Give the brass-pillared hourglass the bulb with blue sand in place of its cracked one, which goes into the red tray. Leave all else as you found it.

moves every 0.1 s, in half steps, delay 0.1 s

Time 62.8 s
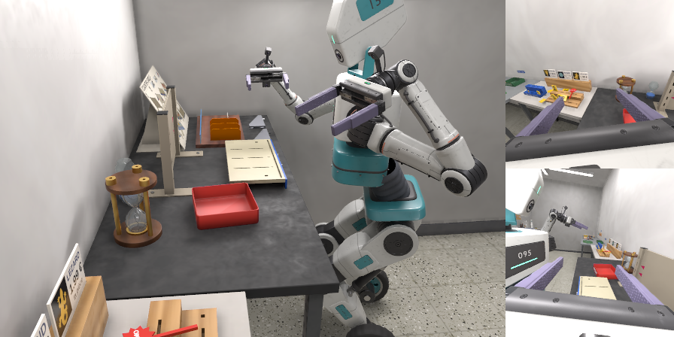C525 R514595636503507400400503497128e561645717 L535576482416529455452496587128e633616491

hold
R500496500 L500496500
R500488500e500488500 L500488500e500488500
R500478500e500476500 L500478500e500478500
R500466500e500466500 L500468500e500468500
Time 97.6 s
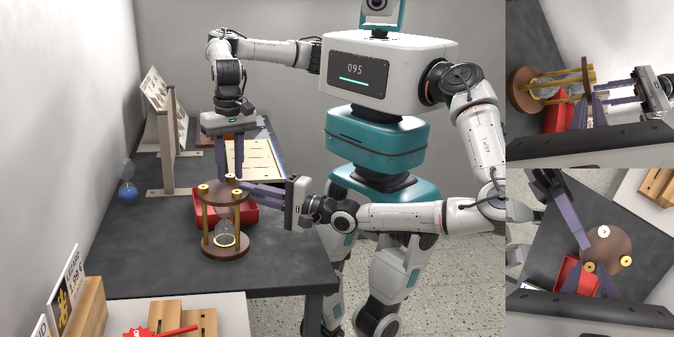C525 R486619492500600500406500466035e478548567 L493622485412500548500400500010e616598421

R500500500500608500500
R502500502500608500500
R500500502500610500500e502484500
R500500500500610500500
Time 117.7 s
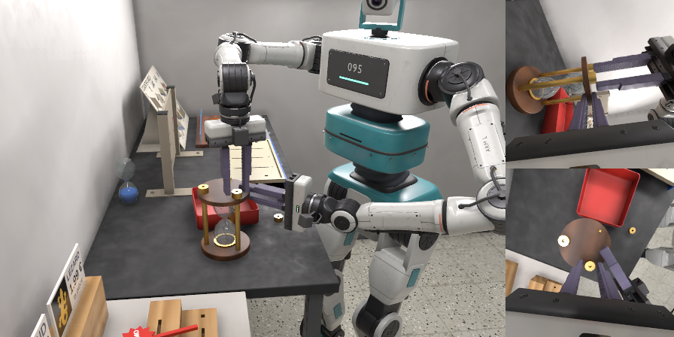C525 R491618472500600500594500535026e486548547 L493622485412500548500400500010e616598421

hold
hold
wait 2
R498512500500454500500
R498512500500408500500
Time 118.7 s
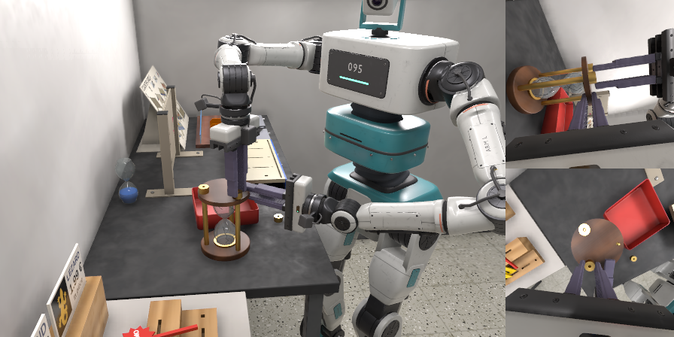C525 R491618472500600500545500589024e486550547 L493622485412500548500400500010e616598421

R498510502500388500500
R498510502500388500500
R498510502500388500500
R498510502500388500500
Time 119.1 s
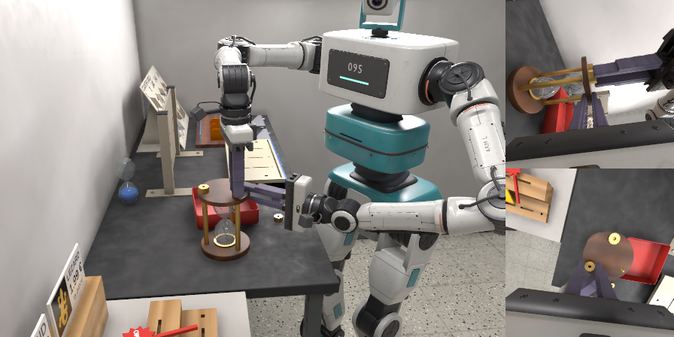C525 R491618472500600500464500593024e486551547 L493622485412500548500400500010e616598421

R498510502500388500500
R498510502498388500500
R498510502498388500500
R498510502500388500500
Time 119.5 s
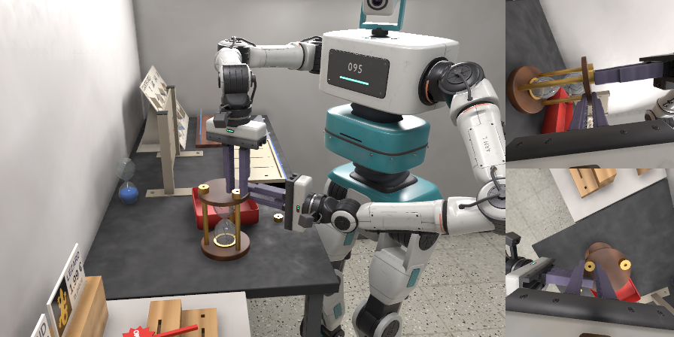C525 R491618471500600500407500537024e486552547 L493622485412500548500400500010e616598421

R498510502500388500500
R496510502500388500500
R496510502502388500500
R496510502502388500500
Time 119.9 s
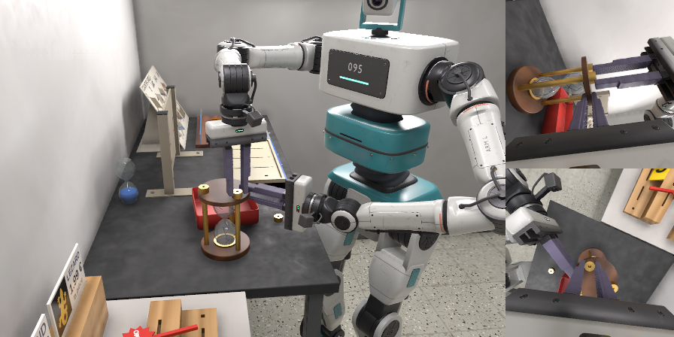C525 R491618471500600499410500456024e486553547 L493622485412501548500400500010e616598421

R496512502500388500500
R496512502500388500500
R496510502500388500500
R496510502500388502500
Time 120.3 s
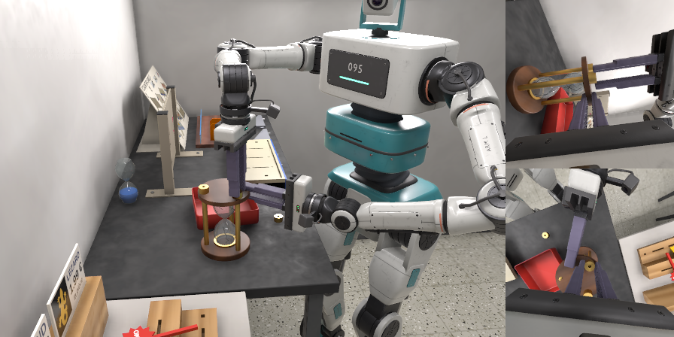C525 R491618472501600500473500404024e486554547 L493622485412501548499400500010e616598421

R496510502500388502500
R496510502500388502500
R496510500500388500500
R496510500500388500500
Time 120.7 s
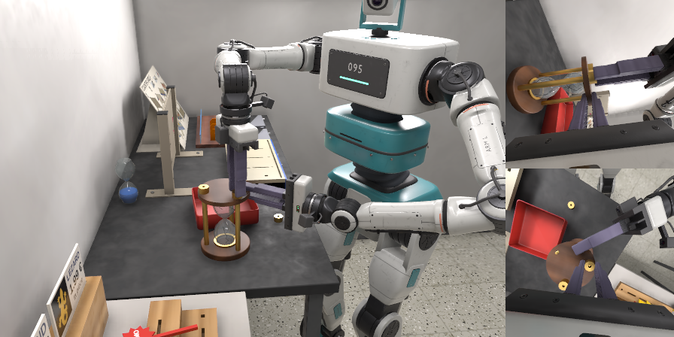C525 R491617472500600500553500415024e486554547 L493622485412501548500400500010e616598421

R496510500500390500500
R496510500500398500511
R496510500498434500500
hold
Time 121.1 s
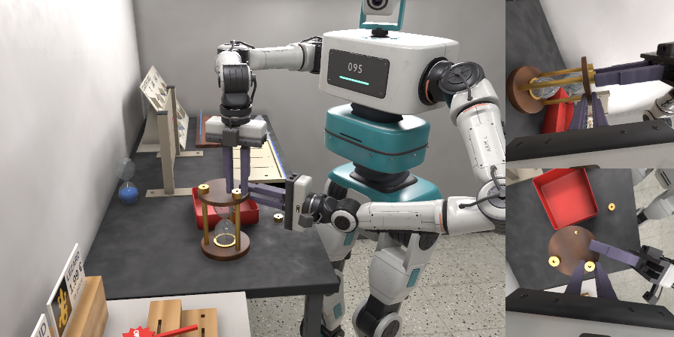C525 R491617472500600500598500479024e486554546 L493622485412501548499400500010e616598421

R496512500500494500500
hold
hold
R502498502
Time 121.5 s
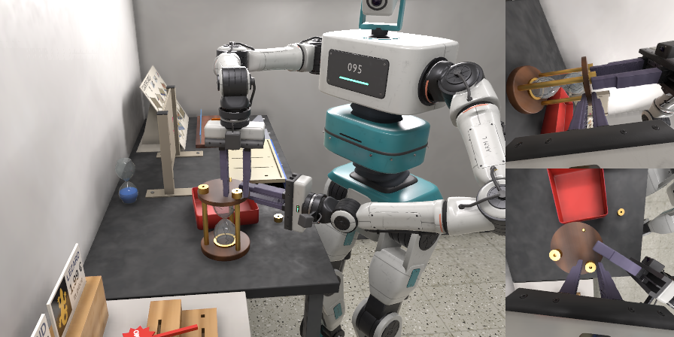C525 R490619472500600500600500490035e486555546 L493622485412501548500400500010e616598421

hold
hold
R500498500500546500500
R500498500500594500500
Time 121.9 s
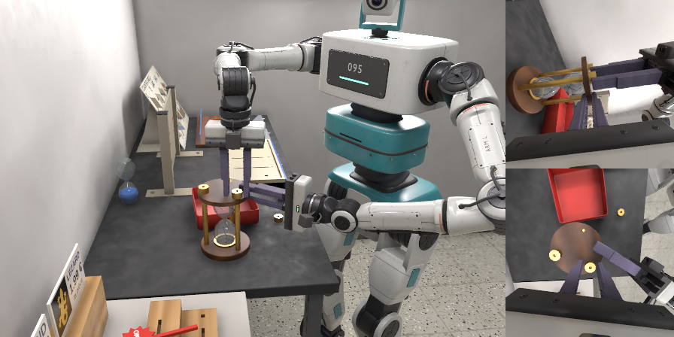C525 R490619472500600500600500491035e486555547 L493622485412501548500400500010e616598421

R500500500500610500500
R502500500500610500500
R502500500500610500500
R500500500500610500500
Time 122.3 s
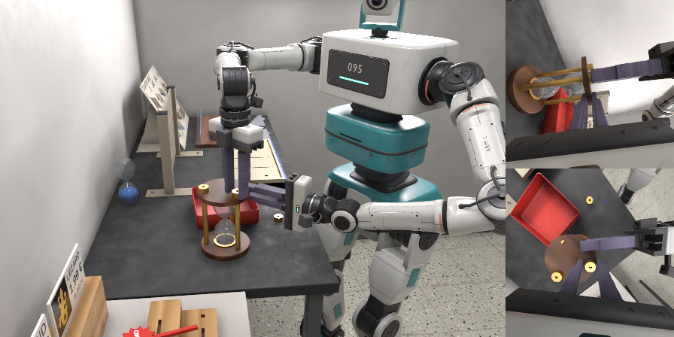C525 R491619472500600500565500424035e486555547 L493622485412501548500400500010e616598421

R500500500500608500500
R500500500500608500500e500488502
R502500500500610500500
R502500502500610500500
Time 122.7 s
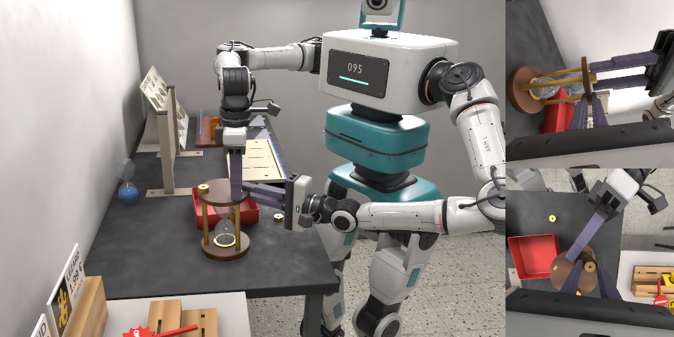C525 R490619472500600500489500401035e486554547 L493622485412501548500400500010e616597421

R502500500500610500500
R500500500500610500500
R500500500500610500500
R500500500500610500500
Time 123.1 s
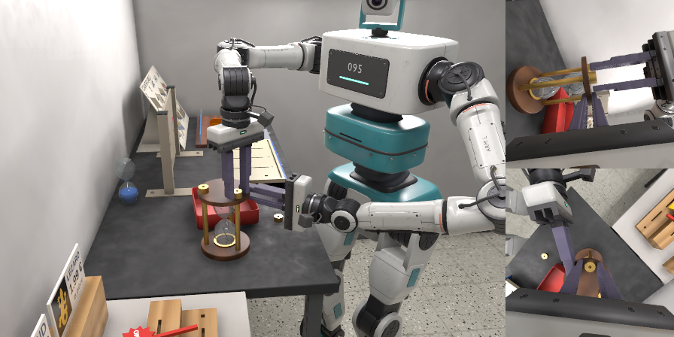C525 R491619472500600500419500442035e486553547 L493622485412501548500400500010e616597421

R500498500500610500500
R500500500500610500500
R500500500500610500500
R500500502500610500500
